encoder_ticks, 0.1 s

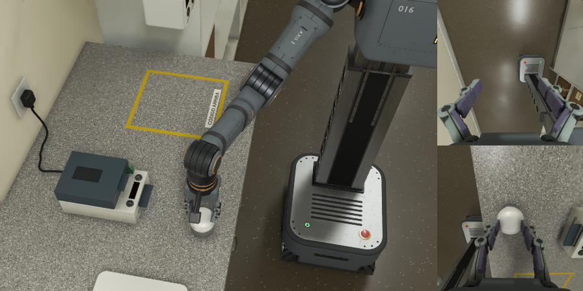R joints 46 28 59 20 -107 166, 581 -449 76, 1 -1 -100, -1 -100 1, 46. L joints 0 138 117 135 -71 19, 399 340 295, 0 0 -100, 0 -100 0, 106. Torso joints 778. Camera 1183 -308 1156, -60 -10 -79, -18 98 1
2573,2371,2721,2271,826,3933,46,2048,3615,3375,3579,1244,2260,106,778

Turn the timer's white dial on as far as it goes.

2582,2373,2718,2278,811,3916,60,2044,3624,3372,3586,1247,2255,106,777
